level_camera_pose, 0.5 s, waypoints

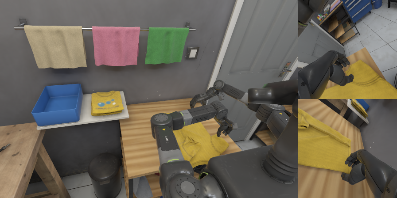R 383 672 845, -2 100 0, -100 -2 5, 31, tips 15 24 124, 21 69 125, 4 70 125, -12 70 121, -27 72 109. L 469 658 610, -2 100 -1, -93 -2 -38, 35, tips 15 -22 124, 21 -72 126, 4 -72 125, -12 -73 122, -28 -75 109. Base. Camera 731, 4 58 81, 100 -6 0
R596668461498600500400498505031t500500500i500500500m500500500r500500500l500500500 L617665403498600499407498462035t500500500i500500500m500500500r500500500l500500500 B500500500

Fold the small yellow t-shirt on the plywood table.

R594675463498600500400498496031m500499500r500499500l500499500 L626674403498600499406498465036
